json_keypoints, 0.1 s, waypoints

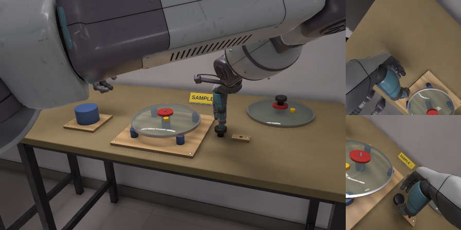R 754 -386 66, 0 0 -100, 96 27 0, 50, tips 22 22 153, 33 92 155, 9 93 154. L 811 69 153, -22 -79 -57, -15 -55 82, 43, tips 21 -27 153, 30 -89 155, 6 -90 154. Camera -171 -568 525, 85 33 -42, 34 -94 -5
{"right": {"points": [754.3, -386.3, 185.9, 720.0, -395.7, 66.0, 787.8, -376.9, 65.8], "thumb": [21.5, 21.9, 153.3], "index": [33.5, 92.5, 154.6], "middle": [9.0, 92.8, 154.1]}, "left": {"points": [836.9, 164.1, 221.0, 806.2, 51.8, 178.5, 815.6, 86.2, 126.9], "thumb": [21.4, -26.6, 153.2], "index": [30.0, -89.4, 154.5], "middle": [5.6, -90.1, 154.5]}}

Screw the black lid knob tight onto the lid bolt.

{"right": {"points": [754.1, -385.4, 166.9, 719.1, -395.0, 47.0, 788.6, -375.7, 46.9], "thumb": [21.6, 21.8, 153.5], "index": [33.5, 94.3, 154.8], "middle": [9.3, 94.6, 154.3]}, "left": {"points": [836.9, 163.9, 221.9, 806.4, 51.9, 178.4, 815.6, 86.1, 127.8], "thumb": [21.6, -27.1, 153.3], "index": [30.0, -89.3, 154.6], "middle": [5.6, -90.7, 154.5]}}
